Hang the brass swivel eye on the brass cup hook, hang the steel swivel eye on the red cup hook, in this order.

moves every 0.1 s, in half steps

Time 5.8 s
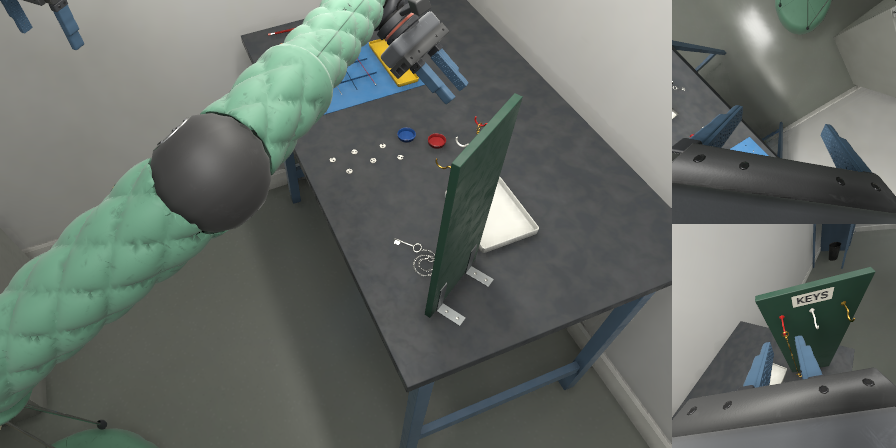C553 R544648432565555447437500423032e462595343 L373628455500600500411500546110e249592473

R520536481477500471500
R520532481477498471500e501530548
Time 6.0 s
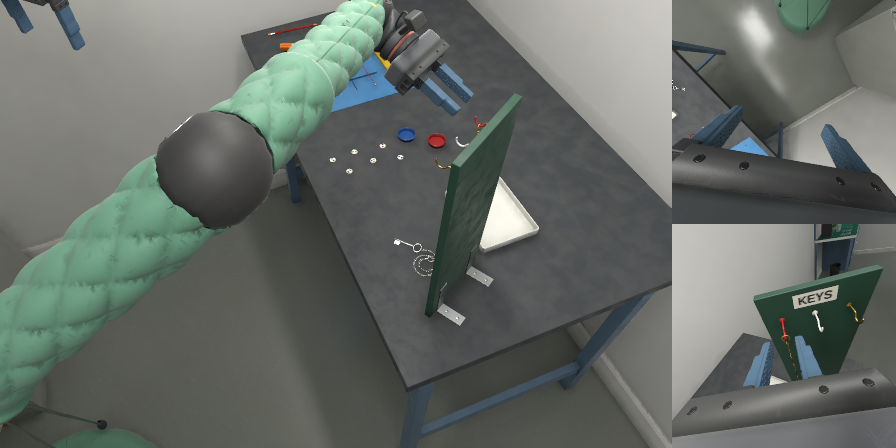C553 R547653430570543443437500423032e462597345 L374629455500600500411500546110e249592472

R521530479479498473500e514544537
R521526477481500478500e521550529
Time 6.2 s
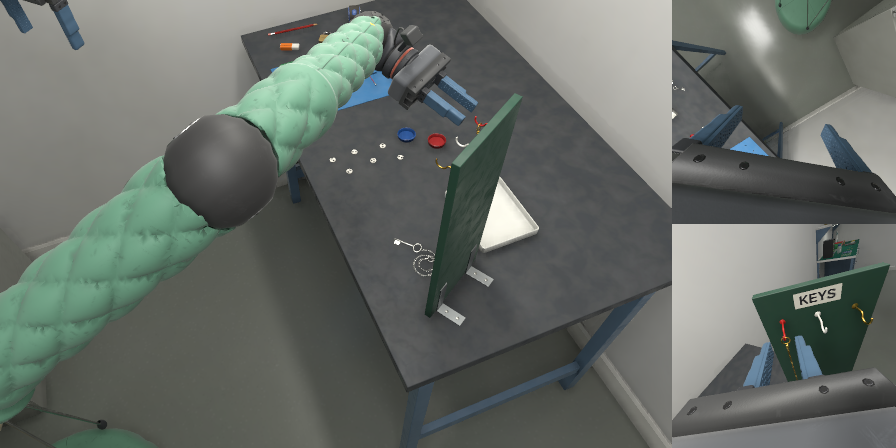C553 R550657427575528440437500422032e463599346 L373629455500600500411500546110e249592472

R523520477488500484500
R521512479493500490500
